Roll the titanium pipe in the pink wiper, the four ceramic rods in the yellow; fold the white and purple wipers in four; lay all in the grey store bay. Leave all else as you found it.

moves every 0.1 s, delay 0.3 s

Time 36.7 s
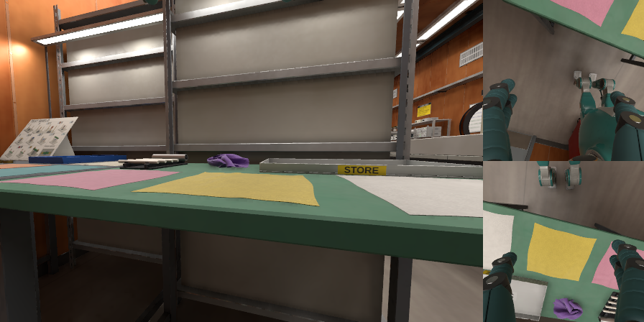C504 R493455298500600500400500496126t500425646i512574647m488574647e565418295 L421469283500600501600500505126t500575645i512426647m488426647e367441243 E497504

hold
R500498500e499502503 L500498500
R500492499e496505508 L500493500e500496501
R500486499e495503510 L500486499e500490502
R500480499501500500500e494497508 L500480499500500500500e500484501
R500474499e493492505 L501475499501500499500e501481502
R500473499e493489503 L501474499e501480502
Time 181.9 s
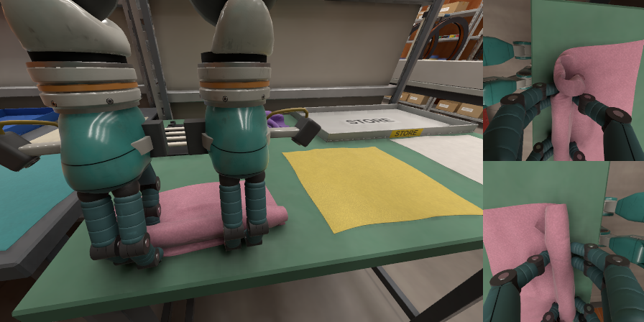C532 R501544284501600493520493402023t500476646i512516646m488517647e568454295 L473544279501600493480507598017t500518645i512489645m488478648e406461266 E491531

R499500502t500495500i500510500m500510500 L499500503t500510501i500487502m500494500
R499500502 Lt500508501m500494500
R499500503t500498500m500503500 L500500502t500503500m500497500
Ri500501500 L500500502
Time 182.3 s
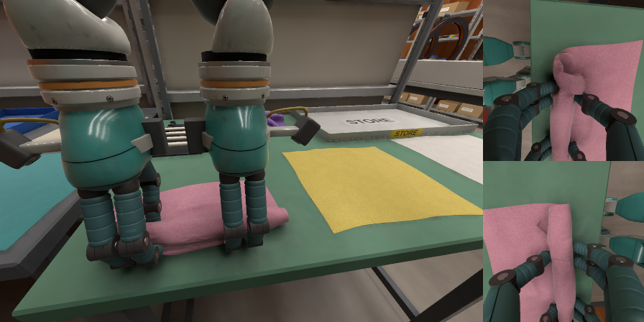C532 R501544285501600492520492402033t500474645i512524647m488524647e568454295 L473543280501600493480507598032t500525645i512477646m488475647e406461266 E491531

R500500502 L500500502
Lm500501500
hold
hold
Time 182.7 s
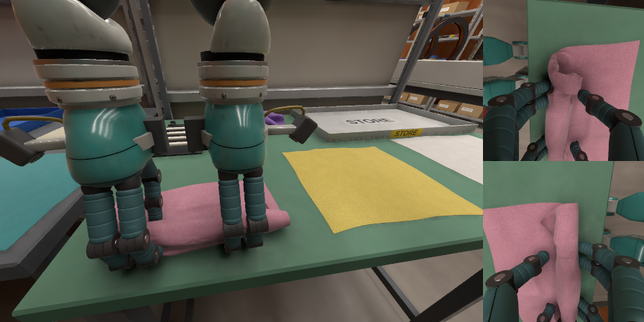C532 R500544285501600492520492402038t500472645i512527646m488527647e568455295 L473543280501600493480507598038t500528645i512473647m488472647e406461266 E491531

hold
R500500500501500500500 L500500500501500500500
R500499501503499500500 L500499499503499500500
R499498502504499500500 L500498499503499501500
R499497503 L500497501502500501500
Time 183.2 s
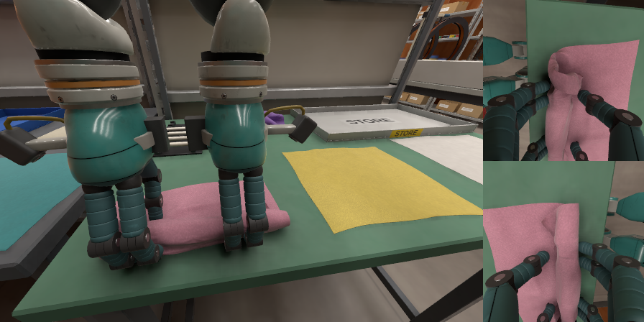C532 R500544286501600493520493402038t500472645i512527647m488527647e568455295 L473543281501600493480507598038t500528645i512473647m488473647e406461266 E491531

R499497503501500501500 L500497503502500500500
R499497504501500501500 L499497504
R499497504501500500500 L499497504501500500500
R500496504501500500500 L499496504501500501500
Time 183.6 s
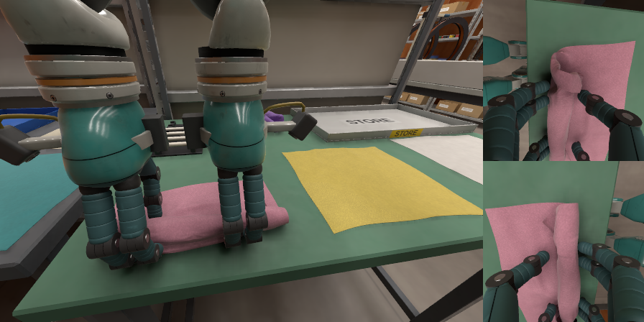C532 R500543287501600497520497402038t500472645i512527647m488527647e567453295 L473543281500600497479503598038t500528645i512473647m488473647e406460266 E491531

R499496504501500500500 L499496504501500501500
R499497505501500500500 L499497504501500500500
R499498505501500500500 L499498505501500500500
R499497505502500500500 L499497505501500500500
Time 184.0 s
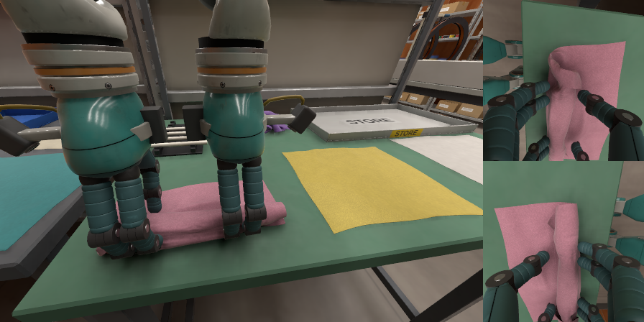C532 R500541288500600498521498402038t500472645i512527647m488527647e568453294 L473541283500600499479501598038t500528645i512473647m488473647e406459265 E491531

R499497505 L499497505501500500500
R500497504501500500500 L499497505501500500500
R500498505501500501500 L499498505501500500500
R499498505 L499498505501500501500
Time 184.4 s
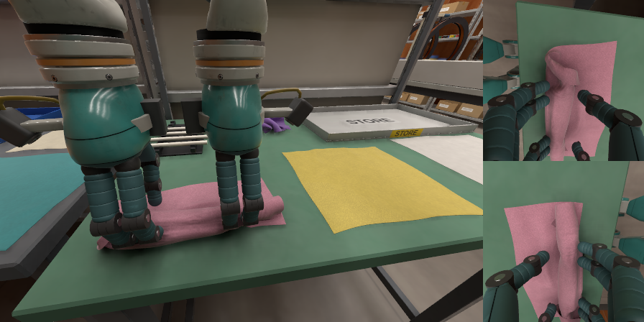C532 R499540291500600500521500402038t500472645i512527647m488527647e568452294 L472540285500600500479500598038t500528645i512473647m488473647e405458265 E491531

R499498505501500500500 L499497505502500501500
R499498505 L499497505
R499498505501500500500 L499498505
R499498505501500500500 L499498505501500500500
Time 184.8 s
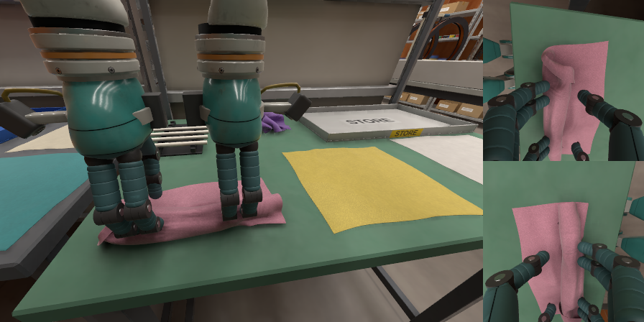C532 R499539293499600501521501402038t500472645i512527647m488527647e568451294 L472539287499600502479498598038t500528645i512473647m488473647e405458265 E491531

R499498505502500500500 L499498505
R499498505 L499498505501500500500
R499499505 L499499505501500500500
R499499506501500501500e499496499 L499499505501500500500
